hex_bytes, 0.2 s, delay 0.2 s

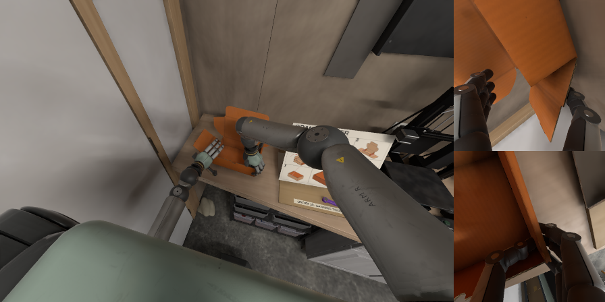R 143 677 442, 20 98 -2, 80 -18 -58, 1, tips 0 3 136, 23 16 147, 0 22 147, -23 7 143. L -84 629 533, 31 31 90, -65 76 -4, 119, tips 0 69 145, 23 -68 147, 0 -68 147, -23 -67 147. Base. Camera 718, 0 76 64, 100 0 0

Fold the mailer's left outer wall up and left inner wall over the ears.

800800800800800800FFB8008008008008008008008008008008008006DF81C81B78F7D26401DF8007AF81980081F80D80081F80E800827810800800800
